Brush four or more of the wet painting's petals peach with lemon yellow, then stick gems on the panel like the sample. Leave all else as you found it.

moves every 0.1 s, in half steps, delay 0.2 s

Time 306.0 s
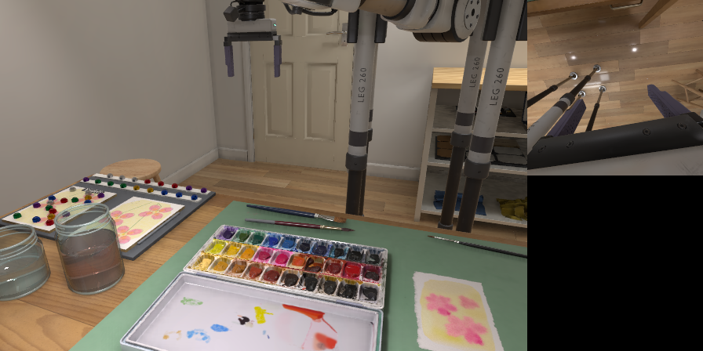C522 R494530493500600500404500530110e517483406

hold
B499498500
B497492500
B495484500
B493476500
B490469500
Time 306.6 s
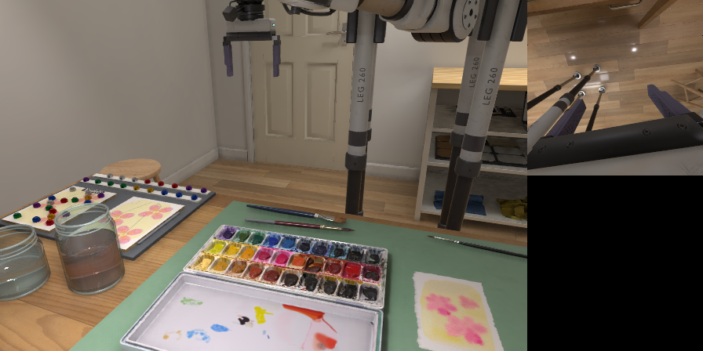C522 R492530494499600500404499530110e516483407

B488464500
B487460500
B487459500
B487459500
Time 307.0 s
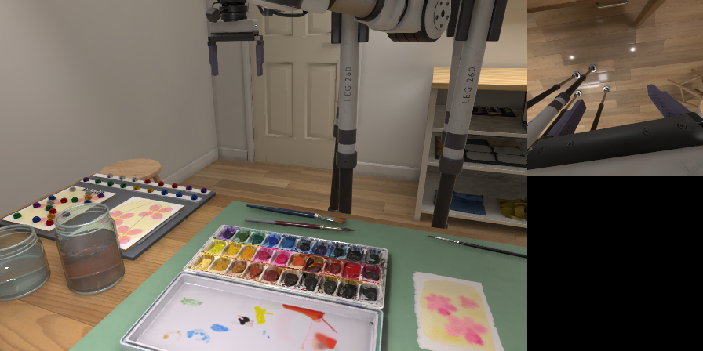C522 R481530502500600500404500530110e506483414

B488461500
B489465500
B491471500
B493478500
